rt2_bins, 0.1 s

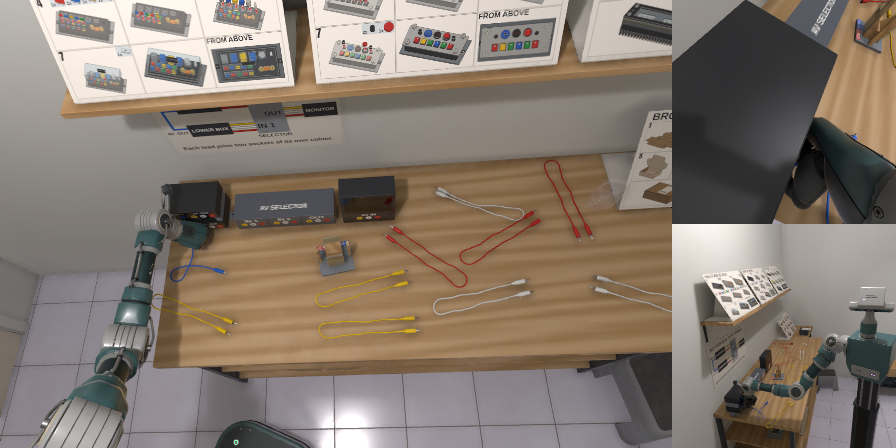R 348 -657 19, 46 -3 -88, -83 -35 -43, 0, tips 12 37 105, 18 56 109, 7 45 63, -10 42 56, -22 41 51. Base. Camera -389 -351 1276, 24 -35 -91, -92 -37 -10

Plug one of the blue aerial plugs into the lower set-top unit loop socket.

0 129 128 128 128 128 128 255 128 128 128 128 128 128 128 128 128 128 128 128 128 128 128 128 128 128
